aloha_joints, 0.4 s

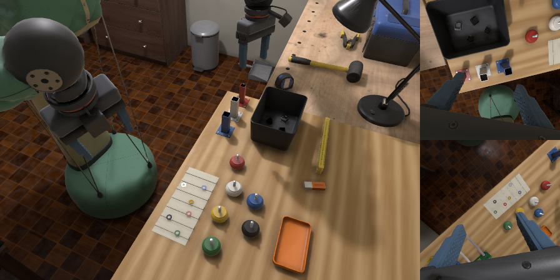R joints 69 64 -57 109 -84 100 -116, 709 -379 368, -5 21 -98, 34 92 18, 78. L joints 99 42 -106 107 92 -71 46, 774 131 270, 8 -9 -99, -32 -95 6, 78. Torso joints 811. Camera 1057 -591 779, -34 56 -75, 86 52 0
[1.734, 0.727, -1.851, 1.859, 1.601, -1.247, 0.800, 0.71, 1.205, 1.116, -0.998, 1.906, -1.459, 1.739, -2.028, 0.71, 0.811]

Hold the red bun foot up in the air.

[1.692, 0.660, -1.842, 1.847, 1.562, -1.157, 0.705, 0.56, 1.192, 1.058, -0.964, 1.850, -1.388, 1.645, -1.762, 0.66, 0.814]
